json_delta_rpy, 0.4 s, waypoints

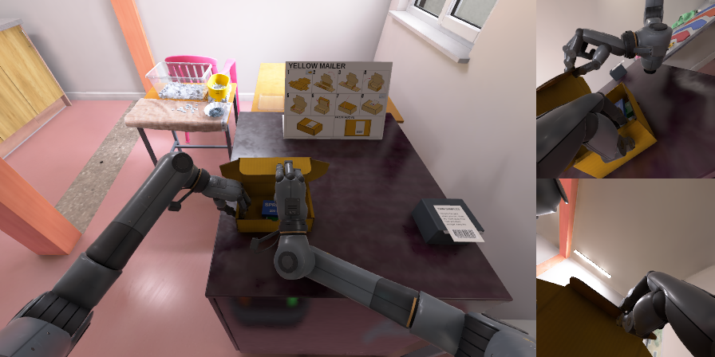R 568 -37 1056, 99 2 -14, 14 0 99, 0, tips 17 36 123, 24 52 125, 6 52 123, -13 42 56. L 540 86 911, 0 -24 -97, -2 97 -24, 4, tips 17 -35 123, 24 -55 124, 6 -55 124, -13 -42 56. Base. Head 0 46. Camera 130 0 1476, 70 0 -72, 0 -100 0

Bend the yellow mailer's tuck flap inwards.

{"right": {"position": {"x": -5.2, "y": -1.1, "z": 7.5}, "rotation": {"roll": 0.0, "pitch": 0.7, "yaw": -0.2}, "grip": 0.05, "thumb": {"thumb_x": -0.1, "thumb_y": -2.7, "thumb_z": 0.0}, "index": {"index_x": 1.1, "index_y": 6.7, "index_z": 1.2}, "middle": {"middle_x": 0.0, "middle_y": 3.4, "middle_z": 0.7}, "ring": {"ring_x": 0.1, "ring_y": 0.0, "ring_z": -0.1}}, "left": {"position": {"x": 0.7, "y": 0.2, "z": 0.9}, "rotation": {"roll": -0.1, "pitch": 0.0, "yaw": 0.0}, "grip": 0.00, "thumb": {"thumb_x": 4.3, "thumb_y": -29.1, "thumb_z": -12.8}, "index": {"index_x": -1.0, "index_y": 16.3, "index_z": -7.3}, "middle": {"middle_x": 0.0, "middle_y": 15.9, "middle_z": -8.3}, "ring": {"ring_x": 0.1, "ring_y": 0.0, "ring_z": -0.1}}, "base": {"forward": -0.2, "left": 0.0, "turn_left": 0.0}}
